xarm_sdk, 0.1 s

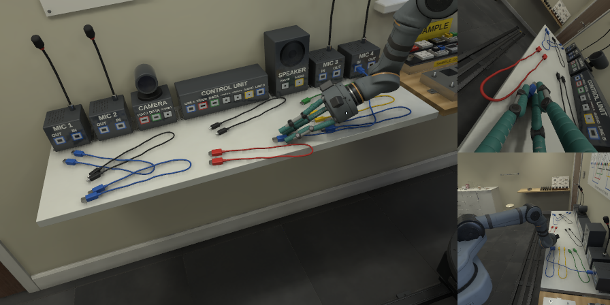R 769 175 783, 77 45 -45, 39 24 89, 19. Base. Camera 534 962 1389, 37 -68 -63, -91 -40 -11
arm.set_servo_cartesian([769.3, 174.7, 782.5, 116.9, 0.4, 120.5])
arm.set_gripper_position(129)
base.move(0.0, 0.0, 0.0)

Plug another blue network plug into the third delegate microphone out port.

arm.set_servo_cartesian([769.3, 174.7, 785.5, 116.9, 0.5, 120.5])
arm.set_gripper_position(59)
base.move(0.1, 0.1, 0.0)
